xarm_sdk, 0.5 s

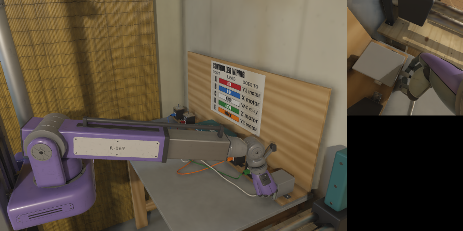R 778 -122 30, 28 51 -81, 10 -86 -50, 0, tips 17 36 104, 19 60 104, 7 32 70, -8 28 65, -17 31 56. Base. Camera 195 -793 716, 28 88 -39, 95 -32 -4
arm.set_servo_cartesian([777.7, -122.2, 29.8, -148.2, -17.2, -3.7])
arm.set_gripper_position(0)
arm.move_thumb(17.3, 35.6, 104.4)
arm.move_index(18.6, 59.9, 104.5)
arm.move_middle(6.8, 32.5, 69.5)
arm.move_ring(-8.2, 28.4, 64.8)
arm.move_little(-17.0, 31.1, 56.5)
base.move(0.0, 0.0, 0.0)

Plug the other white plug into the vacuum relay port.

arm.set_servo_cartesian([777.7, -121.9, 29.6, -148.2, -17.1, -3.6])
arm.set_gripper_position(133)
arm.move_thumb(17.4, 24.2, 104.5)
arm.move_index(17.1, 72.3, 105.1)
arm.move_middle(6.8, 34.0, 79.2)
arm.move_ring(-8.3, 29.9, 73.2)
arm.move_little(-17.2, 31.6, 65.9)
